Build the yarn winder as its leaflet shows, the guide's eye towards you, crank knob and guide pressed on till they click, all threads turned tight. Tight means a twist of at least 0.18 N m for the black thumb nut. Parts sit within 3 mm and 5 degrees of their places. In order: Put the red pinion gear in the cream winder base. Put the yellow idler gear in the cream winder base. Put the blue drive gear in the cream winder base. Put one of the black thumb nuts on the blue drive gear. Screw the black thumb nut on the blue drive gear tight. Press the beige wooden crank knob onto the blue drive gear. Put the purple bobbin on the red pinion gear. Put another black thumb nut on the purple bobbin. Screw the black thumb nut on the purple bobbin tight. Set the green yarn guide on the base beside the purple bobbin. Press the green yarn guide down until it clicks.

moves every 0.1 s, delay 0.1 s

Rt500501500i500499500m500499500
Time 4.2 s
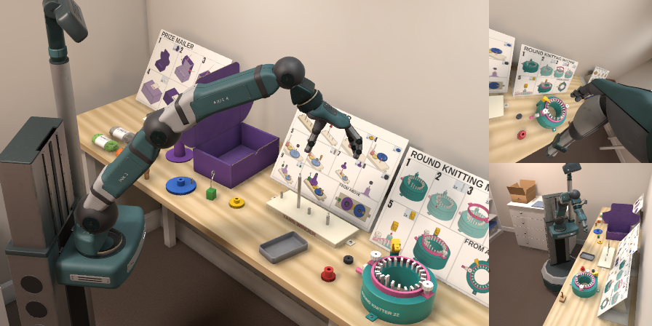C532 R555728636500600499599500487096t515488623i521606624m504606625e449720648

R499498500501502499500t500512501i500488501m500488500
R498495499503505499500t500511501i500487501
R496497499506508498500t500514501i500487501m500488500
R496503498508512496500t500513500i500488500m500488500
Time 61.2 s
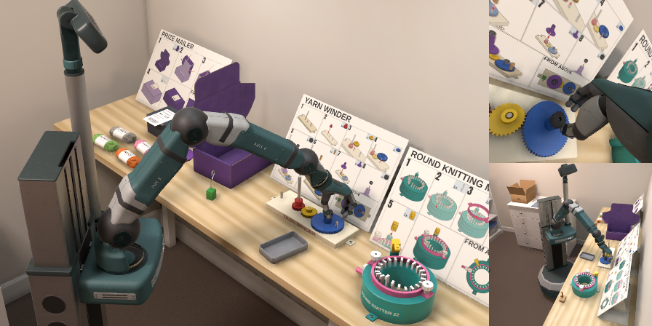C532 R568812689500600500596500529034t508524623i521574625m504574625e466720654

R509501518t512502501
R515500510t512509500
R518500498500501500500t508515499
R516500488500503500500t502516499
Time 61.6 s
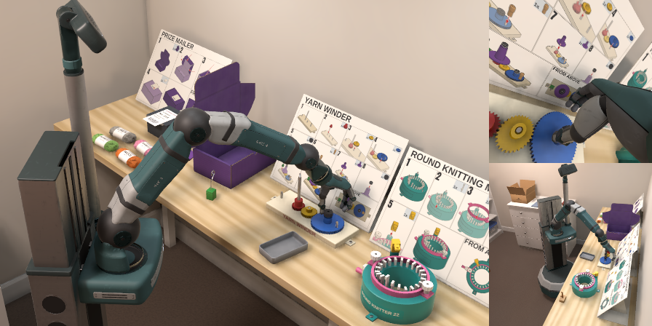C532 R569813696500600500594500533052t515507625i521574625m504574625e468723656

R510500481500504500500t496513499
R502500479500503499500t490510499
R492501482t489502500
R489501490500501500500t492497500
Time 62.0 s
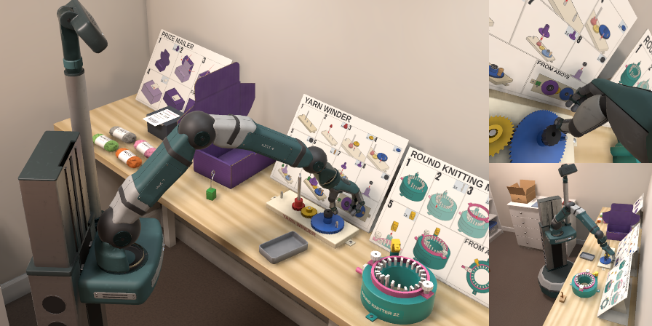C532 R574813690500600501596500528030t521528623i521574625m504574625e470724654

Rt495494501
Rt497494501
R500500500t500495501
Rt502496501
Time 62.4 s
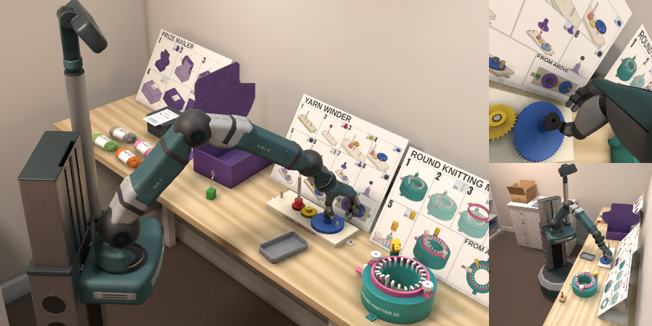C532 R572813687500600501596500527034t513524624i521574625m504574625e468722653

hold
hold
Rt501499500
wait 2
R492500504500498500500t501499500
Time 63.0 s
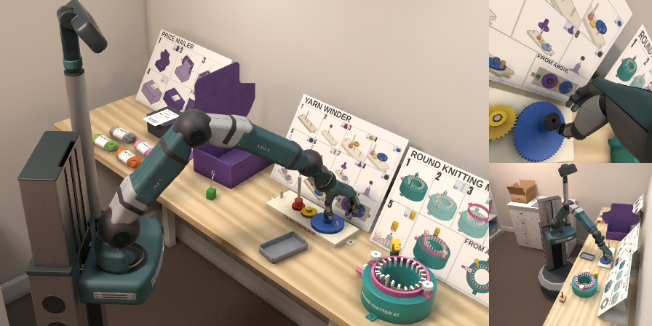C532 R571813687500600500596500527038t514521624i521574625m504574625e468722653

R485500508
R486500513500497500500t503498500
R492500516500497500500t506498500
R500500516500497500500t508502500
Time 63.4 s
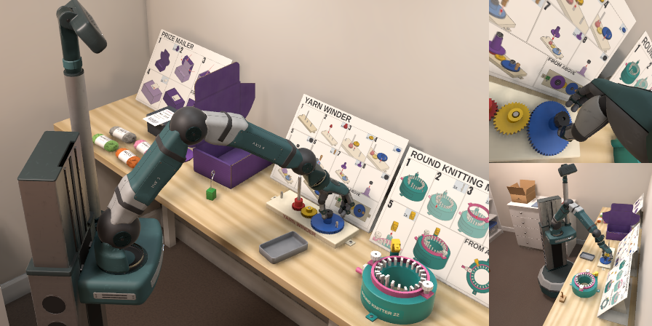C532 R567813691500600500595500531042t510516624i521574625m504574625e466720654

R505499515t508505500
R510499512t506508500
R515500507t502509500
R516500498500501500500t499508499
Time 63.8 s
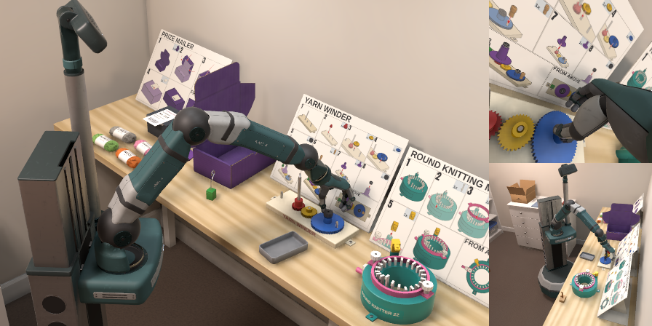C532 R569813697500600500594500533041t520518625i521574625m504574625e467722656

R513497492500502500500
R505491488500502500500t495503500
R497487485500502499500t494499500
R493491481500503499500t495497501
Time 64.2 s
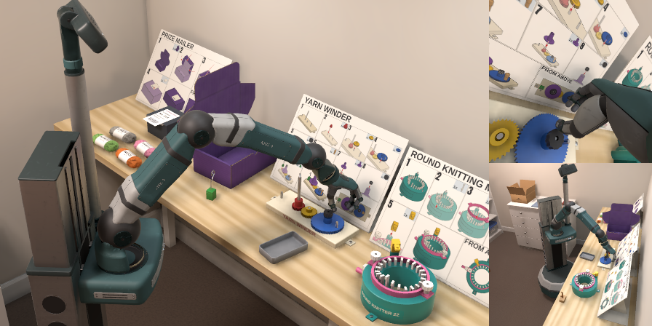C532 R573810693499600500595500531032t519527624i521574625m504574625e470724656

R492500479500503500500t496495501
R494508486t498496500
R495513496t499496500
R493509505500499500500
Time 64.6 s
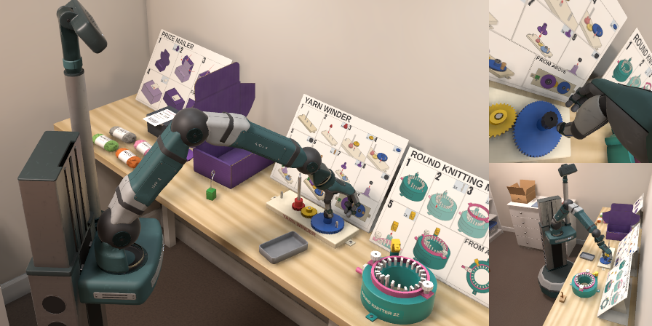C532 R570811686500600500596500527037t514522624i521574625m504574625e467721652

R490504511500498500500
R490501514500497500500t501499500
R494500517500497500500t504500500
R500500517500497500500
